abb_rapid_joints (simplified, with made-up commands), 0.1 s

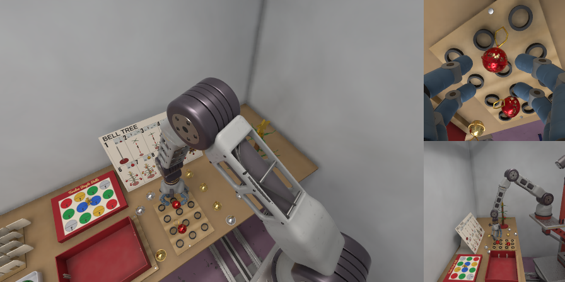R joints -4 49 110 15 24 124, 726 60 80, -4 10 -99, -69 -72 -4, 45, tips 18 -31 146, 18 31 147, -18 31 146, -18 -31 146. Torso joints 521. Base. Camera 360 223 939, 43 -46 -78, -73 -68 0
MoveAbsJ [-3.7,49.4,109.6,15.1,23.8,123.6], v10, fine, tool0;
g_MoveTo 45.4;
Set_thumb [18.4,-30.8,146.1];
Set_index [18.4,30.6,146.5];
Set_middle [-18.4,31.0,146.3];
Set_ring [-18.4,-30.8,146.5];
Set_torso [520.9];
Set_base [0.0,0.0,0.0];

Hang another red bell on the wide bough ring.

MoveAbsJ [-5.1,52.4,108.4,10.3,21.8,129.3], v200, fine, tool0;
g_MoveTo 45.0;
Set_thumb [18.4,-30.9,146.1];
Set_index [18.4,29.7,146.5];
Set_middle [-18.4,30.4,146.3];
Set_ring [-18.4,-30.1,146.4];
Set_base [0.1,-0.1,0.0];
